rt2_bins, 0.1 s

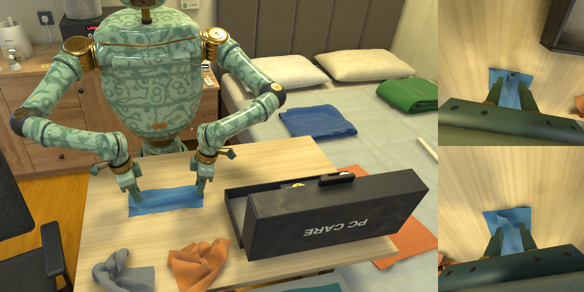R 481 -103 40, -2 20 -98, -100 -9 0, 34. L 492 101 42, -2 -21 -98, 99 -10 0, 34. Base. Camera 1301 -11 811, -79 17 -59, 21 98 0

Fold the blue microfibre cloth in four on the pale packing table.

0 130 128 136 128 128 128 168 130 129 136 128 128 128 168 128 128 128
